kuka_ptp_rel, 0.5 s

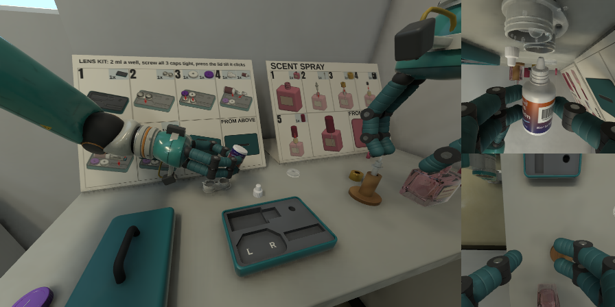R joints 102 100 -87 142 96 -75 60, 313 -289 131, -1 0 -100, 100 6 -1, 32, tips 0 -25 145, 12 24 147, -12 24 147. L joints 108 35 -127 83 -127 -46 121, 467 -95 66, -13 -95 -27, 99 -14 0, 26, tips 0 22 145, 12 -21 146, -12 -21 146. Torso joints 445. Base. Head -14 26. Camera 194 -23 216, 87 -22 -44, -25 -97 0

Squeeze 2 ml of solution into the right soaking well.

R: GRIP(32.2)
L: GRIP(11.2)
